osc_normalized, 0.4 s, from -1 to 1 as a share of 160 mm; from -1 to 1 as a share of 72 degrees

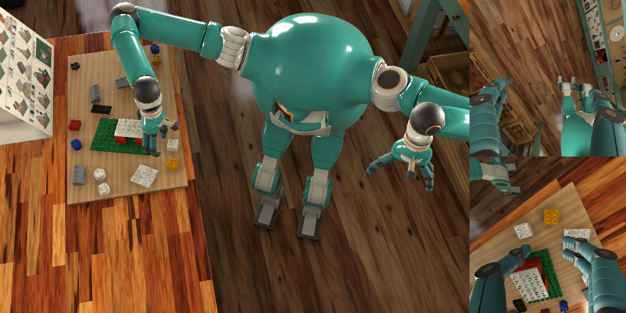R 359 -382 899, 1 0 -100, 100 -6 1, 48, tips 0 -35 146, 12 30 147, -12 31 147. L 371 296 1032, 1 0 -100, 0 -100 0, 126, tips 0 75 145, 12 -74 147, -12 -74 147. Base. Camera 1152 112 2158, -53 -17 -83, -29 96 -1

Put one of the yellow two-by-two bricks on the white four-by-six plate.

[0.070, 0.149, -0.031, -0.003, -0.013, -0.038, 0.58, 0.000, 0.046, -0.009, 0.000, -0.031, -0.008, 0.000, -0.033, -0.008, 0.000, 0.000, 0.000, 0.000, 0.000, 0.000, -1.00, 0.000, 0.000, 0.000, 0.000, 0.000, 0.000, 0.000, 0.000, 0.000, 0.000, 0.000, 0.000]
